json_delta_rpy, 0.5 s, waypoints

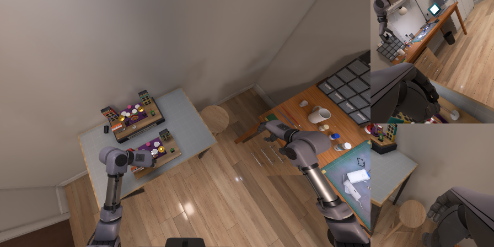R 420 -392 1030, 0 0 -100, 93 37 0, 30, tips 15 24 124, 22 69 125, 5 69 125, -11 40 66, -27 38 59. L 284 191 939, 1 -3 -100, 1 100 -3, 3, tips 15 -36 124, 21 -56 125, 5 -53 125, -12 -43 56, -28 -40 51. Base. Head 0 69. Camera 216 0 1707, 36 0 -93, 0 -100 0

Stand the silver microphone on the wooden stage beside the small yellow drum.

{"right": {"thumb": {"thumb_x": -0.1, "thumb_y": -0.2, "thumb_z": 0.0}, "index": {"index_x": -0.1, "index_y": -0.1, "index_z": 0.0}, "middle": {"middle_x": 0.0, "middle_y": -0.6, "middle_z": 0.1}, "ring": {"ring_x": 0.0, "ring_y": 0.0, "ring_z": 0.1}, "little": {"little_x": -0.2, "little_y": -0.3, "little_z": -0.4}}, "left": {"position": {"x": 0.0, "y": -0.1, "z": -5.6}, "grip": 0.00, "thumb": {"thumb_x": 1.5, "thumb_y": -10.7, "thumb_z": -3.4}, "index": {"index_x": -0.9, "index_y": 6.3, "index_z": -2.2}, "middle": {"middle_x": 0.0, "middle_y": 5.6, "middle_z": -3.2}, "ring": {"ring_x": 0.1, "ring_y": -0.1, "ring_z": 0.0}, "little": {"little_x": 0.2, "little_y": -0.1, "little_z": -0.1}}, "base": {"forward": -0.1, "left": 0.0, "turn_left": 0.0}}
